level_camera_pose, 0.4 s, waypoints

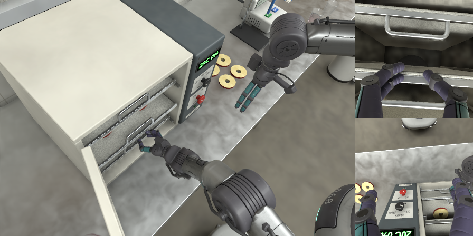R 229 456 361, 0 100 0, -68 0 -73, 83, tips 0 -50 96, 8 49 97, -8 49 97. L -20 680 349, -64 45 62, -69 0 -72, 22, tips 0 17 96, 8 -16 97, -8 -16 97. Camera 679, 10 84 53, 99 -11 0
R557614340500600500432500427083t500500500i500500500m500500500 L495670337436545562431500428022t500500500i500500500m500500500

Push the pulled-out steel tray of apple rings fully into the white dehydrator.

L491670341436545562431500428022m500499501
